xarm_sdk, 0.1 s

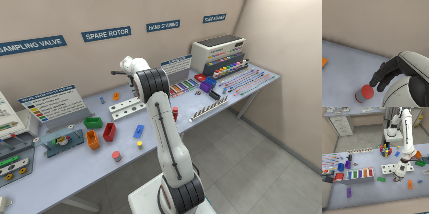R 825 -135 100, -2 0 -100, 87 -49 -2, 56, tips 21 28 176, 34 105 178, 9 105 178, -14 57 94, -30 56 85. Base. Head -32 45. Camera 12 113 702, 60 -37 -71, -52 -85 0
arm.set_servo_cartesian([824.8, -134.6, 100.3, -178.9, 0.3, 60.7])
arm.set_gripper_position(350)
arm.move_thumb(21.3, 27.6, 176.4)
arm.move_index(33.8, 104.9, 178.0)
arm.move_middle(8.5, 105.2, 177.8)
arm.move_ring(-14.3, 57.3, 93.5)
arm.move_little(-30.2, 55.5, 84.5)
base.move(0.0, 0.0, 0.0)
head.move(-31.6, 44.8)

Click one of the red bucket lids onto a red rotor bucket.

arm.set_servo_cartesian([851.2, -150.0, 86.9, -179.9, -0.1, 59.7])
arm.set_gripper_position(349)
arm.move_thumb(21.3, 27.7, 176.4)
arm.move_index(33.3, 105.3, 177.9)
arm.move_ring(-14.4, 57.4, 93.3)
arm.move_little(-29.8, 55.8, 84.0)
base.move(-0.1, -0.1, 0.0)
